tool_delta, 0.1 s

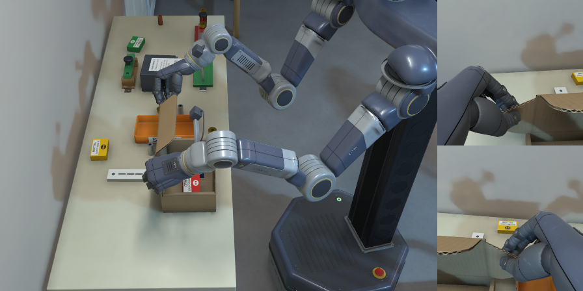R -151 954 1160, -18 84 -51, -97 -6 24, 0, tips 15 38 124, 21 52 125, 5 52 125, -13 51 122, -28 50 110. L -147 954 893, -21 84 49, 95 6 30, 0, tips 15 -37 124, 21 -50 126, 4 -52 124, -13 -52 122, -28 -49 109. Base. Camera 1140, 0 69 72, 100 0 0

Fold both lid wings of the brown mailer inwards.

R500493500498501519500t501514495i500495498m500495498r501496498l500500500 L499507500502500482500t501485495i499509496m500501499r501504498l500500500 B500500500
